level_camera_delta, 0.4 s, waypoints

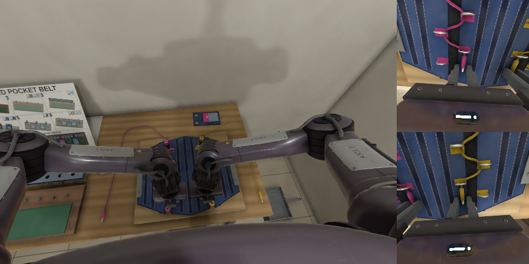R 26 721 191, 0 100 0, 99 0 12, 18. L -95 720 176, 0 100 0, 99 0 12, 18. Base. Camera 1591, 0 82 57, 100 0 0

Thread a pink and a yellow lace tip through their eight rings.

R497501527 L497501526 B500500500
